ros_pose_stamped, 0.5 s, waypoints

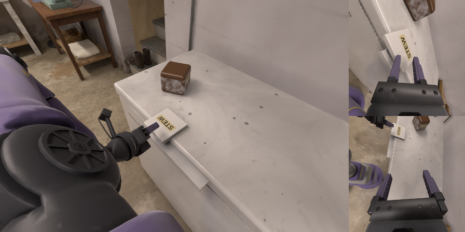R 304 -34 317, 15 74 -65, 89 19 42, 68. L 239 335 48, 88 28 -39, 48 -46 75, 26. Camera 94 62 432, 44 51 -73, 76 -65 0
right_pose: {position: {x: 0.3036, y: -0.0336, z: 0.3169}, orientation: {x: -0.505, y: -0.756, z: -0.386, w: 0.158}}
right_gripper: {position: 0.0680}
left_pose: {position: {x: 0.2391, y: 0.3353, z: 0.0483}, orientation: {x: 0.674, y: 0.489, z: 0.526, w: 0.173}}
left_gripper: {position: 0.0258}

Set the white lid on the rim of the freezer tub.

right_pose: {position: {x: 0.3034, y: -0.0335, z: 0.3168}, orientation: {x: -0.505, y: -0.755, z: -0.387, w: 0.157}}
left_pose: {position: {x: 0.2117, y: 0.3331, z: 0.0216}, orientation: {x: 0.460, y: 0.562, z: 0.579, w: 0.370}}
left_gripper: {position: 0.0228}
